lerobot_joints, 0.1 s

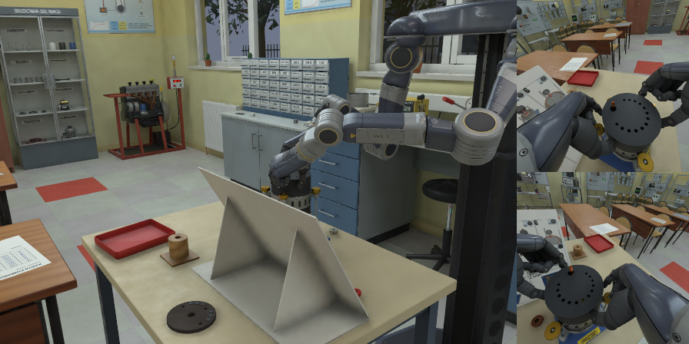R joints 53 13 -63 112 -3 -75 62, 509 -178 1006, 29 37 -88, 78 -62 0, 31, tips 15 15 125, 15 79 125, 6 44 74, -10 40 66, -22 40 59. L joints 10 62 -68 56 81 -52 3, 578 -92 1007, -28 -37 -88, -79 61 0, 32, tips 15 -15 124, 15 -79 125, 6 -44 74, -10 -40 66, -22 -39 59. Torso joints 701. Base. Camera 1110 864 1360, -41 -87 -28, -90 43 -3
{"right_j1.pos": 52.7, "right_j2.pos": 13.5, "right_j3.pos": -63.0, "right_j4.pos": 112.0, "right_j5.pos": -2.8, "right_j6.pos": -75.1, "right_j7.pos": 62.1, "right_grip.pos": 33, "right_thumb_x.pos": 14.8, "right_thumb_y.pos": 15.0, "right_thumb_z.pos": 124.5, "right_index_x.pos": 15.2, "right_index_y.pos": 78.9, "right_index_z.pos": 125.4, "right_middle_x.pos": 6.4, "right_middle_y.pos": 43.8, "right_middle_z.pos": 74.0, "right_ring_x.pos": -10.1, "right_ring_y.pos": 40.0, "right_ring_z.pos": 65.7, "right_little_x.pos": -21.7, "right_little_y.pos": 39.6, "right_little_z.pos": 59.4, "left_j1.pos": 9.7, "left_j2.pos": 61.7, "left_j3.pos": -68.4, "left_j4.pos": 55.5, "left_j5.pos": 81.1, "left_j6.pos": -51.5, "left_j7.pos": 2.6, "left_grip.pos": 33, "left_thumb_x.pos": 14.6, "left_thumb_y.pos": -14.7, "left_thumb_z.pos": 123.9, "left_index_x.pos": 15.2, "left_index_y.pos": -79.3, "left_index_z.pos": 125.4, "left_middle_x.pos": 6.4, "left_middle_y.pos": -43.9, "left_middle_z.pos": 74.2, "left_ring_x.pos": -10.1, "left_ring_y.pos": -40.1, "left_ring_z.pos": 66.0, "left_little_x.pos": -21.8, "left_little_y.pos": -38.8, "left_little_z.pos": 59.4, "t1.pos": 701.0, "forward.pos": 0.0, "left.pos": 0.0, "turn_left.pos": 0.0}

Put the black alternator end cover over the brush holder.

{"right_j1.pos": 53.0, "right_j2.pos": 12.9, "right_j3.pos": -63.1, "right_j4.pos": 112.1, "right_j5.pos": -2.9, "right_j6.pos": -74.9, "right_j7.pos": 61.8, "right_grip.pos": 42, "right_thumb_x.pos": 18.6, "right_thumb_y.pos": 8.2, "right_thumb_z.pos": 124.5, "right_index_x.pos": 16.2, "right_index_y.pos": 84.3, "right_index_z.pos": 124.9, "right_middle_x.pos": 5.7, "right_middle_y.pos": 43.9, "right_middle_z.pos": 74.5, "right_ring_x.pos": -10.1, "right_ring_y.pos": 39.9, "right_ring_z.pos": 65.6, "right_little_x.pos": -21.6, "right_little_y.pos": 39.6, "right_little_z.pos": 59.5, "left_j1.pos": 9.7, "left_j2.pos": 61.6, "left_j3.pos": -68.3, "left_j4.pos": 55.5, "left_j5.pos": 81.5, "left_j6.pos": -51.8, "left_j7.pos": 2.1, "left_grip.pos": 42, "left_thumb_x.pos": 17.7, "left_thumb_y.pos": -8.4, "left_thumb_z.pos": 124.4, "left_index_x.pos": 16.0, "left_index_y.pos": -84.2, "left_index_z.pos": 125.4, "left_middle_x.pos": 6.4, "left_middle_y.pos": -43.8, "left_middle_z.pos": 73.5, "left_ring_x.pos": -10.2, "left_ring_y.pos": -40.1, "left_ring_z.pos": 65.8, "left_little_x.pos": -21.3, "left_little_y.pos": -39.3, "left_little_z.pos": 59.1, "t1.pos": 701.0, "forward.pos": 0.1, "left.pos": -0.1, "turn_left.pos": 0.0}
